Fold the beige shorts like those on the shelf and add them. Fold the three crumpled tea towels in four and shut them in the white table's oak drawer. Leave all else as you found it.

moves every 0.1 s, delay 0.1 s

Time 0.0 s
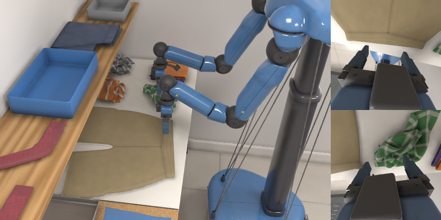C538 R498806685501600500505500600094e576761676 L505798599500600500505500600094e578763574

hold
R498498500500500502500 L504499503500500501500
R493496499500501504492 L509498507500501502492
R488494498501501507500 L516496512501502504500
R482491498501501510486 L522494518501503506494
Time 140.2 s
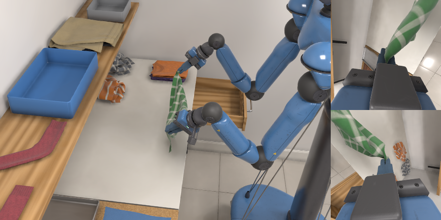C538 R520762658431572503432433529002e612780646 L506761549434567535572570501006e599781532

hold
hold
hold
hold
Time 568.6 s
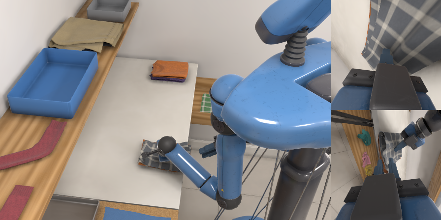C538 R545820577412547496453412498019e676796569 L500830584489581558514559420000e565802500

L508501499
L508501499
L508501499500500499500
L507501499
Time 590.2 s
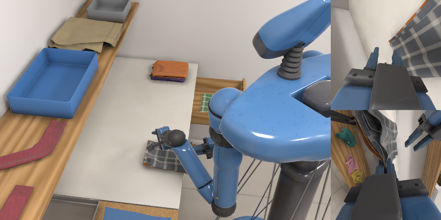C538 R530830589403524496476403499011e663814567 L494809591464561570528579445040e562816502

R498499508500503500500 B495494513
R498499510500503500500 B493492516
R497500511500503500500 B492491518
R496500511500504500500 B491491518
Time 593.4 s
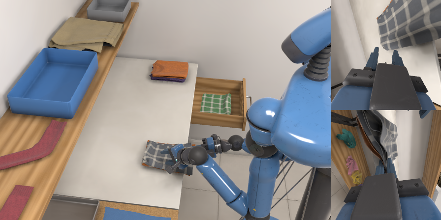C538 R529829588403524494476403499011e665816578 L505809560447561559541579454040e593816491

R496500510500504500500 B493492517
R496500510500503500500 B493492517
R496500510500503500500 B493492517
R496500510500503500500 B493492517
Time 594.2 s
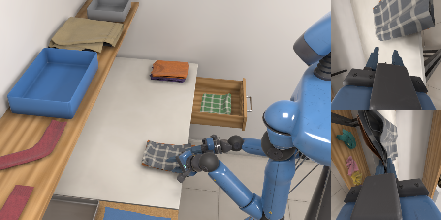C538 R529830587403524494476403499011e666816583 L511809548441561553546579459040e606816489

R496500510500504500500 B493492516
R496500509500503500500 B493492517
R497500509500503500500 B493493516
R497500509500503500500 B493493515
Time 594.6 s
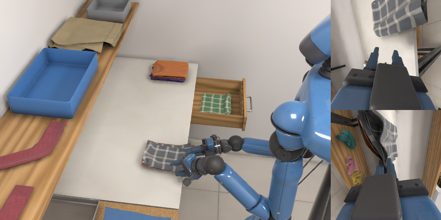C538 R529830587403524494476403499011e666816586 L515809542438561549548579461040e614816488

R496500509501503500500 B494493514
R496499508500503500500 B494493514
R497500508500502500500 B494493514
R497500508500502500500 B494494514
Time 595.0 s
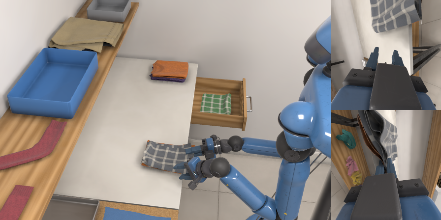C538 R529829587403524494476403499011e666816587 L518809538437561547549579463040e618816488

R497500507500502500500 B495494513
R497500506500502500500 B495494512
R497500507500502500500 B495495511
R498500507500502500500 B495495510
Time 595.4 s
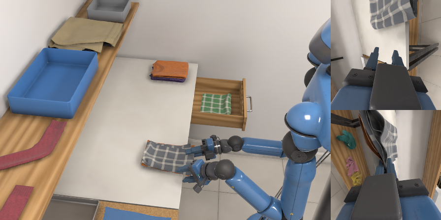C538 R528830586403524493476403499011e666816589 L522809534435561544551579465040e625816488

R498500505501502500500 B496496509
R498499504500502500500 B497496509
R498499504500502499500 B497496508
R498500504 B497496507
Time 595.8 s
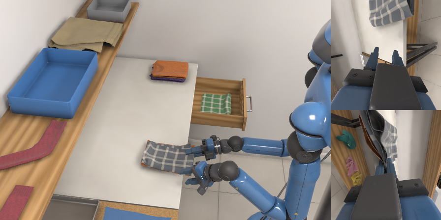C538 R528829586403524494476403499011e666816590 L524809531434561543552579467040e627816488

R498500504500501500500 B497497506
R499500503 B498498505
R499500502 B498498504
R499500502 B498499503
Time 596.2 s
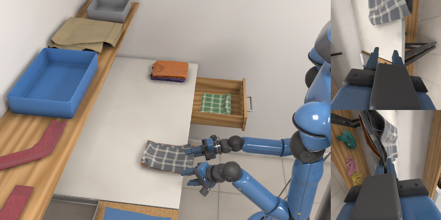C538 R528829586403524494476403499011e666816591 L525809530433561541552579468040e630816489

R499500501500501500500 B499499502
B500499501
R499500501 B500499502
R499500504500501500500 B498498505
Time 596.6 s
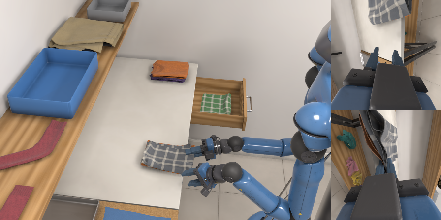C538 R528829586403524494476403499011e666816591 L526809529433561541552579468040e631816489

R497500506500502500500 B495496510
R496500508500502500500 B494493514
R496500509500502500500 B493492516
R496500509500503500500 B493492515
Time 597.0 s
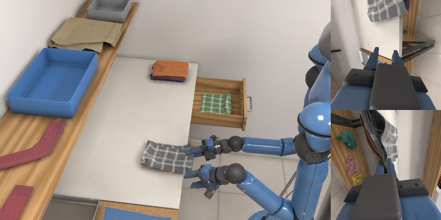C538 R528829586403524493476403499011e665817593 L529809526431561538554579470040e636816489

R496500508500503500500 B494494512
B497497508
R499500501
hold
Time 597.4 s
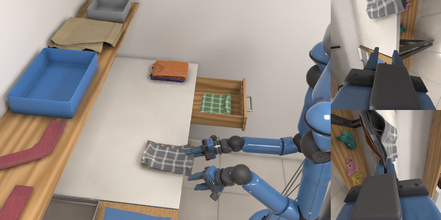C538 R528829585403524493476403499011e665817594 L532809523430561537554579471040e639816490

hold
hold
hold
R500500500
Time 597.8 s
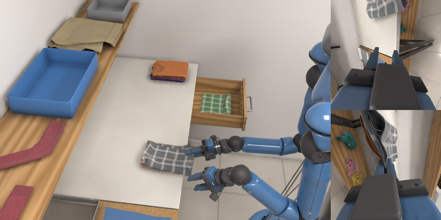C538 R528829585403524493476403499011e665817594 L532809523430561537554579471040e639816489

hold
hold
hold
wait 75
L503503503501499502503
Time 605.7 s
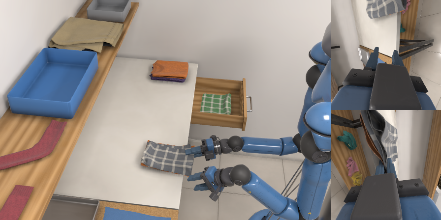C538 R528829585403524493476403499011e665817594 L532809523430561537554579471040e639816489

R501499501 L506506507502498504507
R502499502 L509510512503498506500
R502499502500501500500 L511513516503497508514
R502499502 L512516519504496509500
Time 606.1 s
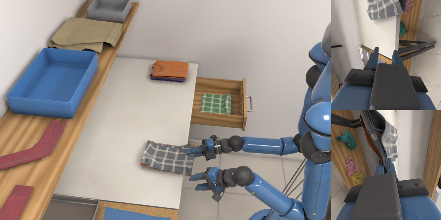C538 R529829586403524493476403499011e666817594 L534812526426557537551582475040e646815487

R502499502 L512517520505496510506
R502500502 L510517521505496511500
R502500502500501500500 L507516522504496511505
R502500502 L506516523504496510500
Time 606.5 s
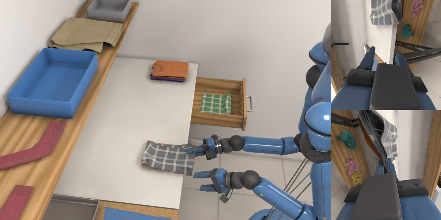C538 R530829587403524494476403499011e667817594 L539819535417543535539590483060e656811476

R502500502501501500500 L505516524504497509505
R502500502 L504516524503498509500
R502499502500501500500 L503516524503497509504
L502515524504497509500
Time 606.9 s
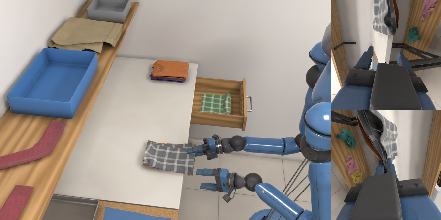C538 R530829587403524496476403499011e668816594 L541827545410528533526596489070e651811470

R501500502500501500500 L502513522503498508500
L501509517502498506500
R501500501 L501506511502498504500
L501503505
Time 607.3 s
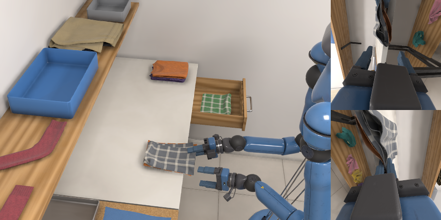C538 R531829588403524497476403499011e668816594 L542833556406515530515599495074e641814472

L500500501500500501503
hold
L500500500
hold
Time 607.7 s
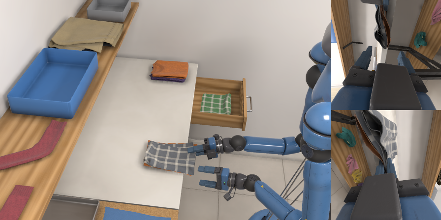C538 R531829588403524497476403499011e668816594 L542834556406514530513599495077e641814473

hold
hold
hold
hold
R501499500
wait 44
L498499500
L494498501
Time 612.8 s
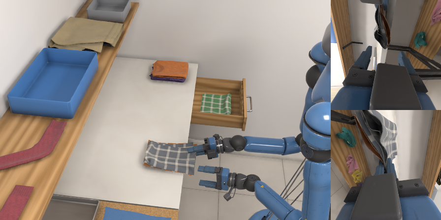C538 R531829588403524497476403499011e668816594 L542834556406514530513599495077e641814473

L490497502
L487497503
L485497504
L484498504
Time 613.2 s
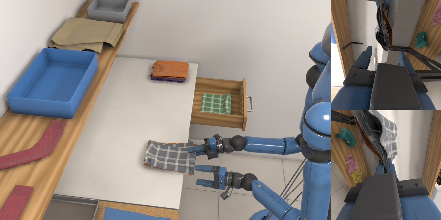C538 R531829588403524497476403499011e668816594 L538833557406514530513599495077e640814475

L484499505
L484499505
L485500504
L487500504
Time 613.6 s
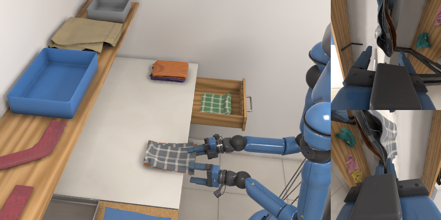C538 R531829588403524497476403499011e668816594 L530832560406514530513599495077e637816482

L490500503
L493500502500500500489
L497499501
L500497500500500500477
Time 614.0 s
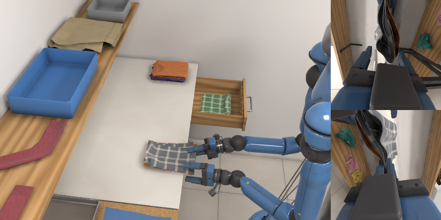C538 R531829588403524497476403499011e668816594 L526832561406514530513599495077e635816484

L501496500
L502496500500500500465
L502497500
L502498499500500500481
